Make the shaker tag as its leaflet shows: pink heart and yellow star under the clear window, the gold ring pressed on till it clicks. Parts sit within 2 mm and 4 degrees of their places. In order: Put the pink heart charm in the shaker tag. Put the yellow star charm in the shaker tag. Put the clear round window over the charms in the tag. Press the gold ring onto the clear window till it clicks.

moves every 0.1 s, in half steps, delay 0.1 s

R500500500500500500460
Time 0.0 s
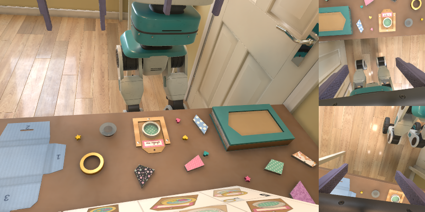C545 R454577394500600500596500526128e394523437 L530555391500600500404500473128e593502430

R496506498500510500460 L505500506
R489516494500524500460 L512500516
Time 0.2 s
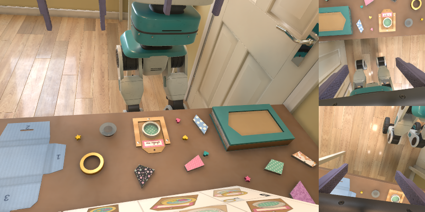C545 R454577394500600500597500526128e394523437 L530555391500600500404500473128e593502430

R477530486500534500500 L525500531
R463544480500540500500e481550503 L540500547
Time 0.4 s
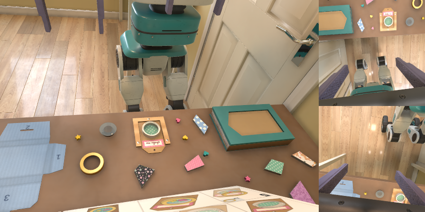C545 R451581392500600500599500511111e392527437 L533555395500600500404500473128e597502432

R455558474500544500460e485538513 L543498553
R449566471499544501460e486532521 L539498549
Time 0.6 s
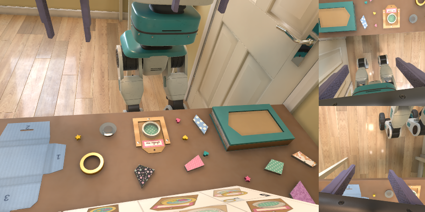C545 R446587389501600500600499494071e390532438 L538555400500600499404499473128e604501435

R444570467500546503460e492510524 L533500540
R440580463500552503478 L524500530
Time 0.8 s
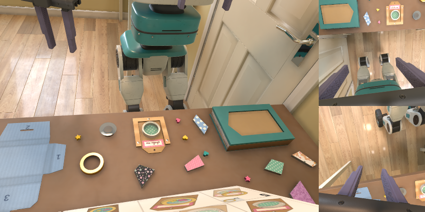C545 R440595386501600500597499477032e389534440 L542555405499600499404499473128e609501438

R452582462499558501500 L517500519
R499568463499560501500 L508500509501500499500
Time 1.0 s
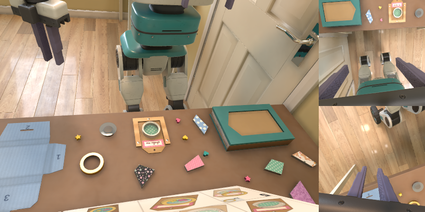C545 R435604382500600500590500456029e389533441 L544555407500600499404499473128e611501439

R543554464499556501500
R564534472499550501500e508656417 L500502500
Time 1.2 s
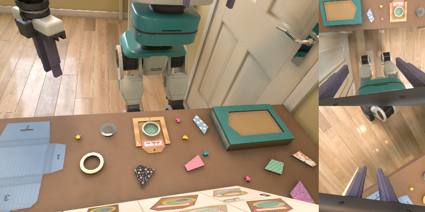C545 R439610378500600500578500438029e389543434 L544555408500600500404500473128e611501439

R567512482500546500500e528656424
R571500487499544501500e545612424
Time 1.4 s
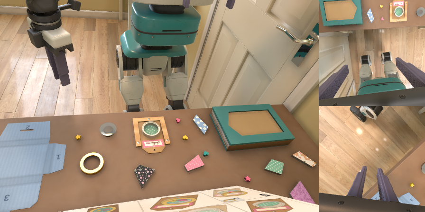C545 R446612376500600500566500425029e392561425 L544555408500600500404500473128e611500439

R584502489499550501500e555570421
R604502487500562500500e565540411
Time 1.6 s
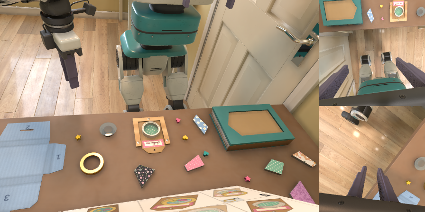C545 R455612374500600500551500414029e398569416 L544556408500600500404500473128e611500439

R613500484500570500500e570516410
R616500482500572500500e574496415
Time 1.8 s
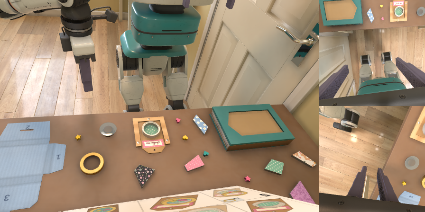C545 R468612373499600500527500404029e406572406 L544556408500600500404500473128e611501439

R617502483499572499500e573480423
R617502486499570499500e579470429
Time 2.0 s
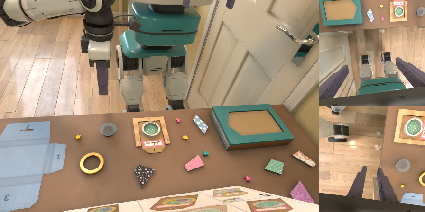C545 R481612371499600500500500400029e415570396 L544555408500600500404500473128e611500439

R617502486500570497500e580458436 L500500500
R617502483500568497500e584452443
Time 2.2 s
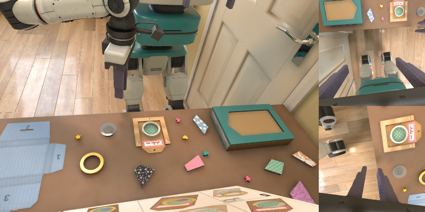C545 R494612369499600500474500403029e425565389 L544555408500600500404500473128e611501439

R616502482499566499500e589462452
R617504483500564497500e598466460
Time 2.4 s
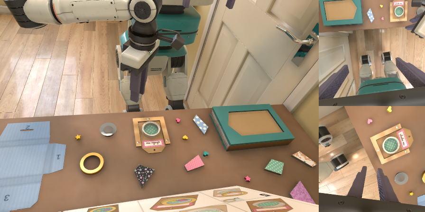C545 R506613367498600500451499413029e435561383 L544555408500600500404500473128e611500439

R613506484499560496500
R603510485497556497500
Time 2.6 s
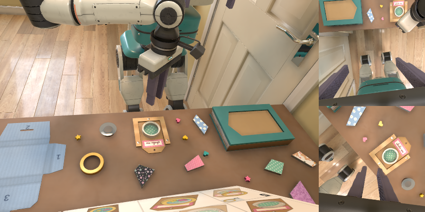C545 R516613366499600501436500423029e441559381 L544555408500600500404500473128e611500439

R586522487500552497500
R564534491500548497500
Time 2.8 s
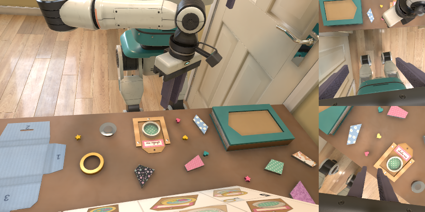C545 R526614364499600500422499437029e452558379 L544555408500600500404500473128e611500439

R538536495500544497500
R517530498500538497500
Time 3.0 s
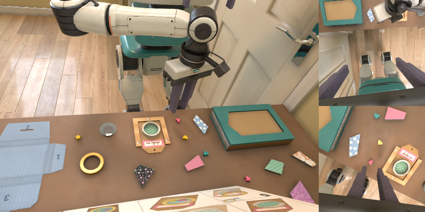C545 R532618363499600500412499452029e459560378 L544555408500600500404500473128e611500439

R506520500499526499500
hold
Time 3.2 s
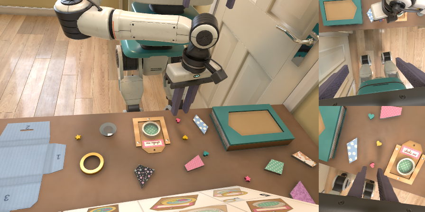C545 R534621363500600500407500464029e461561378 L544555408500600500404500473128e611500439

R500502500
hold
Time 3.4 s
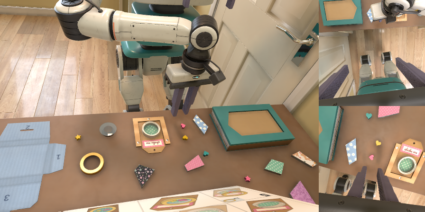C545 R534622363500600500406500466029e461562378 L544555408500600500404500473128e611500439

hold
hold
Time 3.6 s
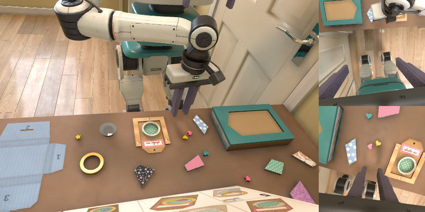C545 R534622363500600500406500466029e460562378 L544555408500600500404500473128e611501439

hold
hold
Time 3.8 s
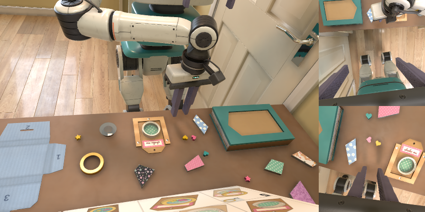C545 R534622363500600500406500466029e460562378 L544555408500600500404500473128e611501439

R503500494500526500496
R509500489500550500500
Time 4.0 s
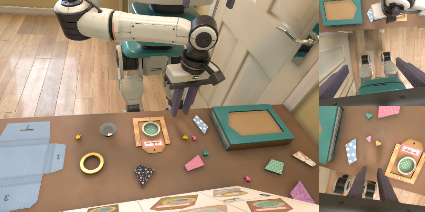C545 R534622363500600500403500474029e461562378 L544555408500600500404500473128e611501439

R511500485500558500500
R511500482500560500500
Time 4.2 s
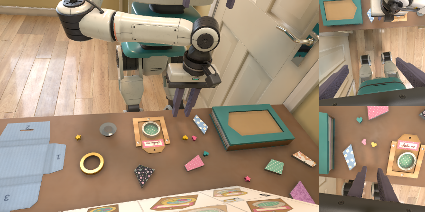C545 R535622362500600500401500490029e462562378 L544555408500600500404500473128e611501439

R517500477500558500500
R520500471500558500500
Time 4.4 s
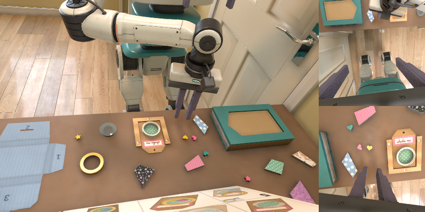C545 R537622359500600501402500518025e465563378 L544555408500600500404500473128e611501439

R523500469500558500500
R523500469499558499500
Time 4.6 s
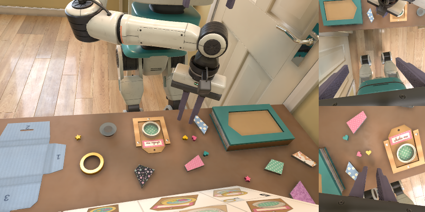C545 R539622355500600501408500540025e468562378 L544555408500600500404500473128e611500439

R521498470497558500500
R520500468499558501500
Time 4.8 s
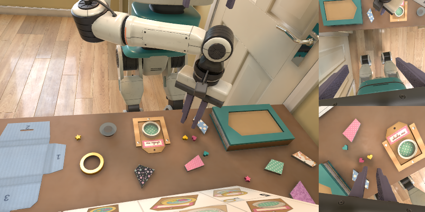C545 R541622353500600501416500555025e470562379 L544555408500600500404500473128e611500439

R518504473500558500500
R515508478500558500500
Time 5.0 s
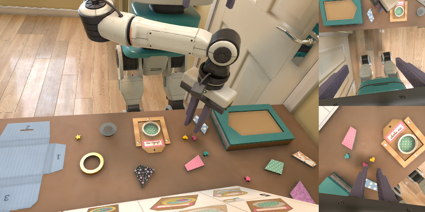C545 R544622349500600501435499576025e475562379 L544555408500600500404500473128e611500439

R512510481499558499500
R512512484499554499500
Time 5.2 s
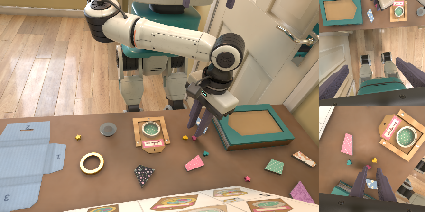C545 R545623347500600501448499586025e477562379 L544555408500600500404500473128e611500439

R506520489500534500500
R503526497
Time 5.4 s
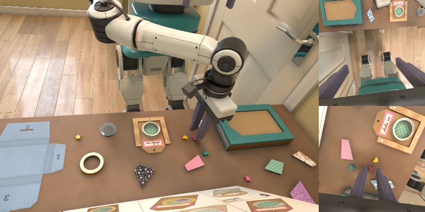C545 R546625345500600501467500594025e479563380 L544555408500600500404500473128e611500439

R500524500
R500516500499500501489
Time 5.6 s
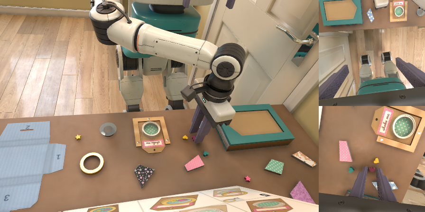C545 R546628345500600501467499594025e480564380 L544555408500600500404500473128e611500439

hold
R500502500
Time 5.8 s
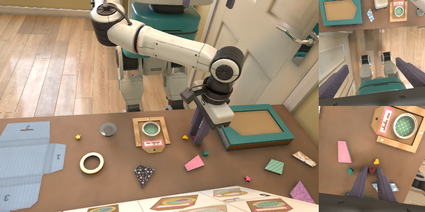C545 R546629345500600500468500595025e480565380 L544555408500600500404500473128e611500439

hold
R500500500500498500497
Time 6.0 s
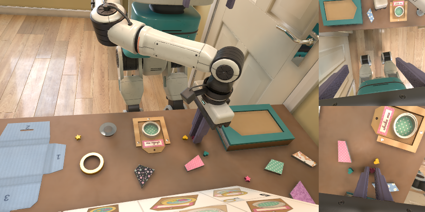C545 R546629345500600500467500595015e480565380 L544555408500600500404500473128e611500439

hold
hold
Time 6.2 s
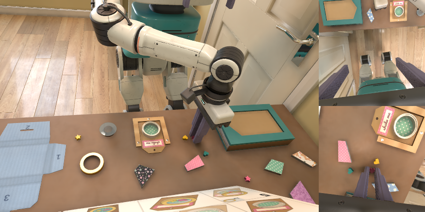C545 R546629345500600500467500594015e480565380 L544555408500600500404500473128e611501439

R500488500
R497472500501496499500
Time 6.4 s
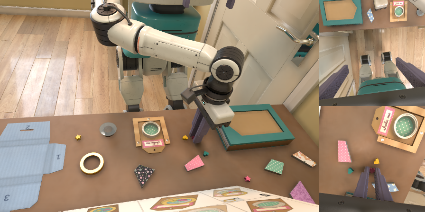C545 R546629345500600500467500594015e480565380 L544555408500600500404500473128e611501439

R493452501500476497500
R480440505500452500500
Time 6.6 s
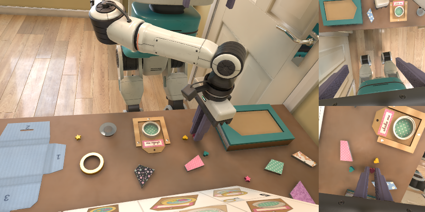C545 R545625345500600500463500593015e479563380 L544555408500600500404500473128e611501439

R450440513500434500500
R420452521500422500500
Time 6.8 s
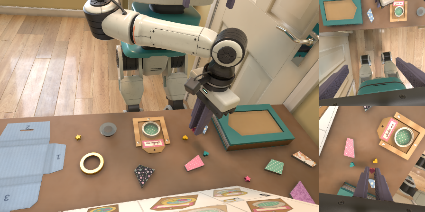C545 R542618346500600500444500583015e477560379 L544555408500600500404500473128e611501439

R404476525500414500500
R405496526501410501500
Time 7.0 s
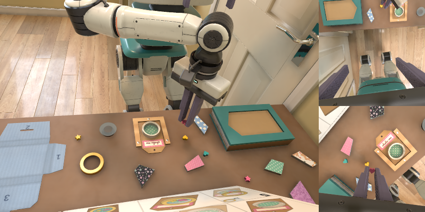C545 R533613348501600499421501562015e467558378 L544555408500600500404500473128e611501439

R418506523501412501500
R435506518503418500500
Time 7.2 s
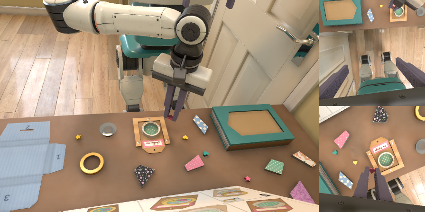C545 R523613351500600499405501532015e456559378 L544555408500600500404500473128e611501439

R454504512503428500500
R471502507501442501500
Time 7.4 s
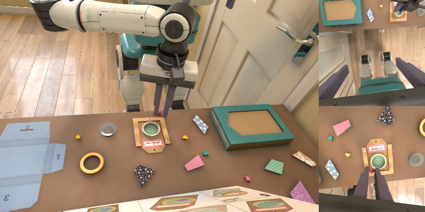C545 R515614353501600500400501496015e446559380 L544555408500600500404500473128e611501439

R487502504500468500500
R496502501500490500500
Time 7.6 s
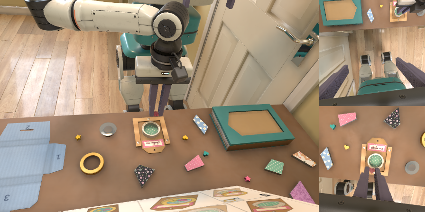C545 R514614354501600500402501482015e444559380 L544555408500600500404500473128e611501439

hold
hold
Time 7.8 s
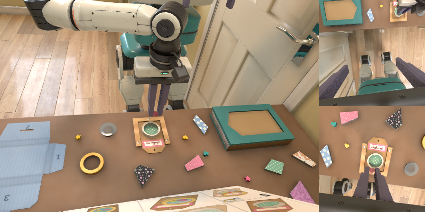C545 R514614354501600500402501481015e444559380 L544555408500600500404500473128e611501439

R503510494
R502520487
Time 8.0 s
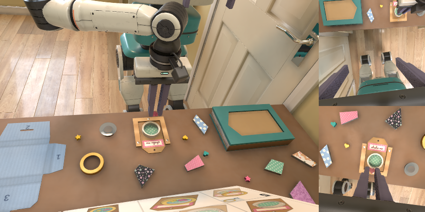C545 R514614353501600500402501482015e444559380 L544555408500600500404500473128e611501439

R504530483
R504538483500502500500
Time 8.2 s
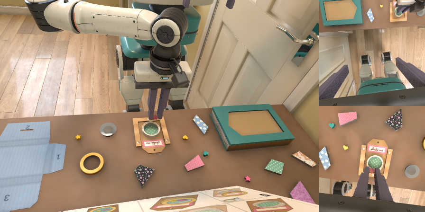C545 R514618351500600500402501482015e445561380 L544555408500600500404500473128e611500439

R502536487
R500530494
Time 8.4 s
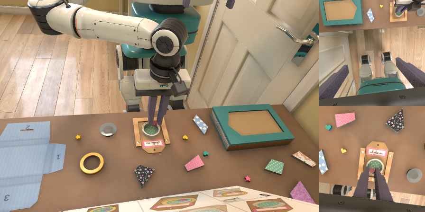C545 R514621350500600500402500483015e446562380 L544555408500600500404500473128e611500439

R499522499
R500516500
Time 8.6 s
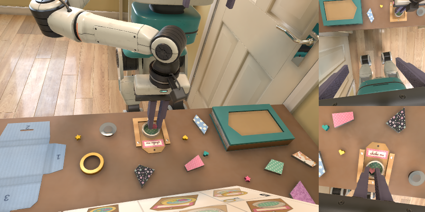C545 R514625350500600500402500482015e446564380 L544555408500600500404500473128e611500439

hold
R500502500500500500505
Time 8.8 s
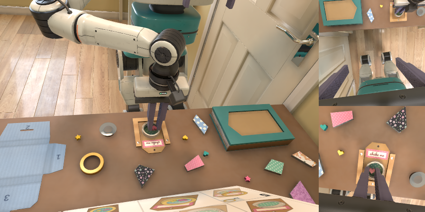C545 R514626350500600500402500483015e446564380 L544555408500600500404500473128e611500439

hold
hold
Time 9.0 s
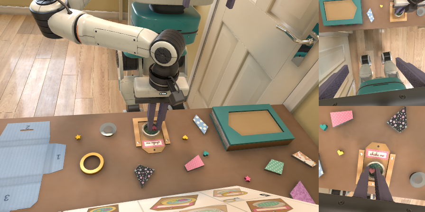C545 R514626350500600500402500482019e446564380 L544555408500600500404500473128e611500439

hold
hold
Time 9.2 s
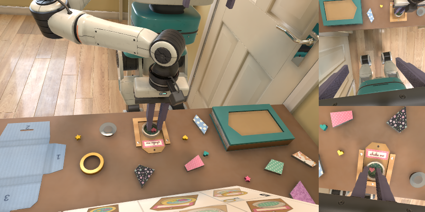C545 R514626350500600500402500482020e446564380 L544555408500600500404500473128e611501439

hold
R500488500500500500509
R497474500
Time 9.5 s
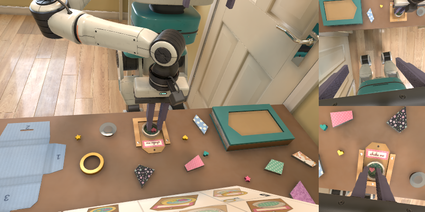C545 R514625350500600500402500482029e446564380 L544555408500600500404500473128e611501439

R487458498
R472446493
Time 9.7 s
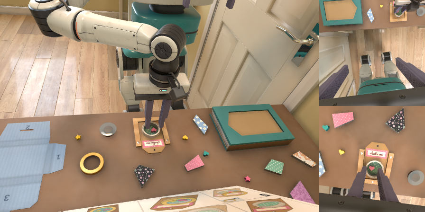C545 R513620349500600500402500483029e445562380 L544555408500600500404500473128e611501439

R441452489
R413466484500502500500
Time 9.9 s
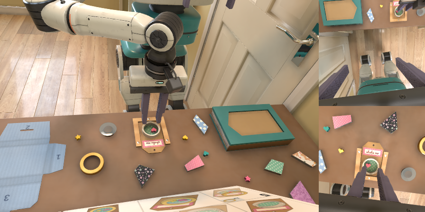C545 R510616349501600500402501482029e444560381 L544555408500600500404500473128e611501439

R396486481
R392498479501502501500
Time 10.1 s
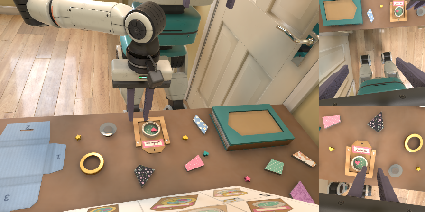C545 R499613347501600500401501483029e436559383 L544555408500600500404500473128e611501439

R389504479501502501500
R389504479500502500500
